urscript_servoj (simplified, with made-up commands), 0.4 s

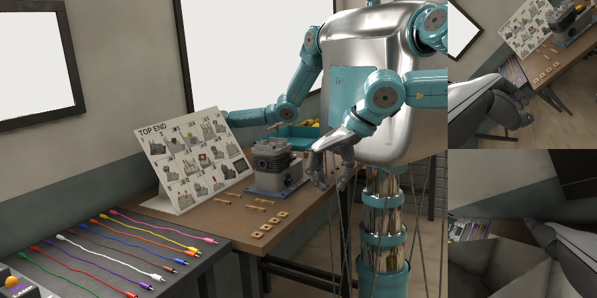R joints 8 32 32 63 79 -72 34, 448 -476 86, 42 88 -23, 63 -46 -62, 31, tips 55 104 74, 27 145 95, 5 153 102. L joints 32 72 -38 120 83 -56 -18, 391 269 191, 0 0 -100, -57 82 0, 18, tips 15 -30 124, 21 -63 126, 4 -63 126. Torso joints 424. Base. Camera 861 903 498, -34 -90 -26, -92 37 -10
right: servoj([0.1443, 0.5552, 0.5541, 1.0986, 1.3821, -1.2504, 0.5860])
right: rq_move(174)
right: set_thumb([0.055, 0.104, 0.074])
right: set_index([0.027, 0.145, 0.095])
right: set_middle([0.005, 0.153, 0.102])
left: servoj([0.5616, 1.2528, -0.6705, 2.0952, 1.4533, -0.9733, -0.3206])
left: rq_move(207)
left: set_thumb([0.015, -0.030, 0.124])
left: set_index([0.021, -0.063, 0.126])
left: set_middle([0.004, -0.063, 0.126])
set_torso([0.424])
set_base([0.000, 0.000, 0.0000])

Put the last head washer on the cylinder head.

right: servoj([0.1563, 0.5656, 0.5366, 1.0793, 1.3831, -1.2775, 0.5989])
right: rq_move(173)
right: set_index([0.026, 0.145, 0.096])
left: rq_move(206)
left: set_middle([0.004, -0.064, 0.126])
set_base([0.000, 0.000, 0.0001])
